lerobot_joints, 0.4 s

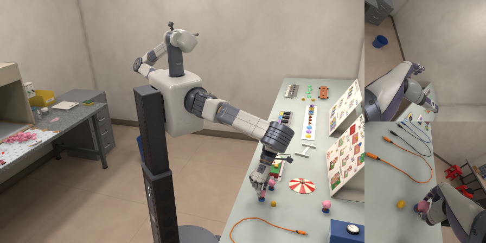R joints 69 71 -113 116 -99 88 28, 258 -386 56, 0 0 -100, -94 -35 0, 17, tips 15 24 124, 16 69 125, 6 43 64, -9 41 58, -21 40 52. L joints 95 92 -39 144 -128 109 -9, 377 445 661, 99 10 3, 8 -93 36, 96, tips 15 12 123, 21 -106 124, 4 -106 125, -13 -107 122, -28 -104 102. Torso joints 792. Base. Camera -532 -1302 990, 37 83 -42, 89 -44 -8
{"right_j1.pos": 69.1, "right_j2.pos": 70.6, "right_j3.pos": -113.4, "right_j4.pos": 115.8, "right_j5.pos": -98.9, "right_j6.pos": 87.6, "right_j7.pos": 28.4, "right_grip.pos": 18, "right_thumb_x.pos": 15.4, "right_thumb_y.pos": 23.9, "right_thumb_z.pos": 124.0, "right_index_x.pos": 15.5, "right_index_y.pos": 69.3, "right_index_z.pos": 125.1, "right_middle_x.pos": 6.3, "right_middle_y.pos": 43.3, "right_middle_z.pos": 64.2, "right_ring_x.pos": -9.4, "right_ring_y.pos": 40.7, "right_ring_z.pos": 57.6, "right_little_x.pos": -21.4, "right_little_y.pos": 40.5, "right_little_z.pos": 52.1, "left_j1.pos": 94.5, "left_j2.pos": 92.3, "left_j3.pos": -38.5, "left_j4.pos": 143.8, "left_j5.pos": -127.9, "left_j6.pos": 109.1, "left_j7.pos": -9.4, "left_grip.pos": 100, "left_thumb_x.pos": 15.0, "left_thumb_y.pos": 12.0, "left_thumb_z.pos": 123.1, "left_index_x.pos": 21.1, "left_index_y.pos": -105.6, "left_index_z.pos": 124.2, "left_middle_x.pos": 3.9, "left_middle_y.pos": -106.2, "left_middle_z.pos": 125.3, "left_ring_x.pos": -12.6, "left_ring_y.pos": -106.9, "left_ring_z.pos": 121.5, "left_little_x.pos": -28.1, "left_little_y.pos": -104.4, "left_little_z.pos": 102.2, "t1.pos": 792.5, "forward.pos": 0.0, "left.pos": 0.0, "turn_left.pos": 0.0}

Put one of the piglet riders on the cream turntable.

{"right_j1.pos": 77.3, "right_j2.pos": 79.6, "right_j3.pos": -106.2, "right_j4.pos": 124.3, "right_j5.pos": -88.6, "right_j6.pos": 98.8, "right_j7.pos": 32.8, "right_grip.pos": 3, "right_thumb_x.pos": 16.3, "right_thumb_y.pos": 34.6, "right_thumb_z.pos": 121.9, "right_index_x.pos": 16.6, "right_index_y.pos": 59.7, "right_index_z.pos": 123.1, "right_middle_x.pos": 6.3, "right_middle_y.pos": 44.3, "right_middle_z.pos": 63.4, "right_ring_x.pos": -10.4, "right_ring_y.pos": 41.6, "right_ring_z.pos": 56.7, "right_little_x.pos": -21.2, "right_little_y.pos": 41.0, "right_little_z.pos": 51.5, "left_j1.pos": 94.5, "left_j2.pos": 92.4, "left_j3.pos": -38.5, "left_j4.pos": 143.8, "left_j5.pos": -127.8, "left_j6.pos": 109.0, "left_j7.pos": -9.4, "left_grip.pos": 100, "left_thumb_x.pos": 15.0, "left_thumb_y.pos": 12.0, "left_thumb_z.pos": 123.1, "left_index_x.pos": 21.1, "left_index_y.pos": -105.6, "left_index_z.pos": 124.2, "left_middle_x.pos": 3.9, "left_middle_y.pos": -106.2, "left_middle_z.pos": 125.3, "left_ring_x.pos": -12.6, "left_ring_y.pos": -106.9, "left_ring_z.pos": 121.5, "left_little_x.pos": -28.2, "left_little_y.pos": -104.4, "left_little_z.pos": 102.2, "t1.pos": 792.5, "forward.pos": 0.2, "left.pos": 0.1, "turn_left.pos": 0.0}
